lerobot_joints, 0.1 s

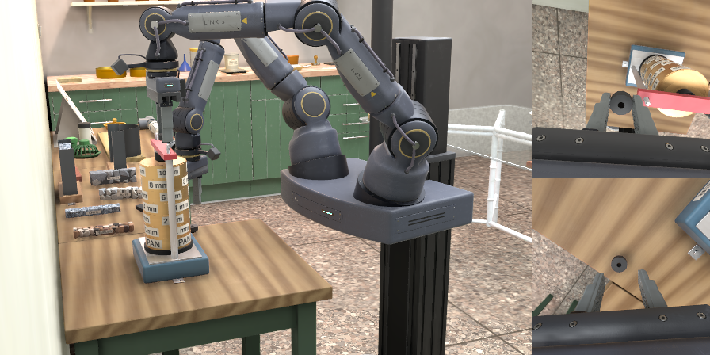R joints 12 31 -3 119 -38 30 -102, 379 -286 85, 0 0 -100, 86 51 0, 44. L joints -26 48 5 53 -21 89 23, 556 9 338, 0 0 -100, -16 -99 0, 28. Torso joints 528. Base. Camera 1042 1254 589, -49 -84 -25, -86 51 -2
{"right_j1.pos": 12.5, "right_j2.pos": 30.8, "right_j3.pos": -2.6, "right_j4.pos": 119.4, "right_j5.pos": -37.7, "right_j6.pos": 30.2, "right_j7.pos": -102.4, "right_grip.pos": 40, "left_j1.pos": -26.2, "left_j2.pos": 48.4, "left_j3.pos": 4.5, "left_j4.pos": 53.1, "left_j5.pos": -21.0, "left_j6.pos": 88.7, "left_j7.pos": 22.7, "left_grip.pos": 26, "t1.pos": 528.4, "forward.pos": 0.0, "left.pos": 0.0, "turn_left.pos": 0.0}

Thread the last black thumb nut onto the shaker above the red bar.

{"right_j1.pos": 14.1, "right_j2.pos": 33.0, "right_j3.pos": -3.3, "right_j4.pos": 119.3, "right_j5.pos": -39.8, "right_j6.pos": 27.7, "right_j7.pos": -104.5, "right_grip.pos": 40, "left_j1.pos": -30.5, "left_j2.pos": 48.9, "left_j3.pos": 3.8, "left_j4.pos": 50.4, "left_j5.pos": -19.8, "left_j6.pos": 91.9, "left_j7.pos": 30.8, "left_grip.pos": 18, "t1.pos": 528.4, "forward.pos": 0.0, "left.pos": 0.0, "turn_left.pos": 0.0}
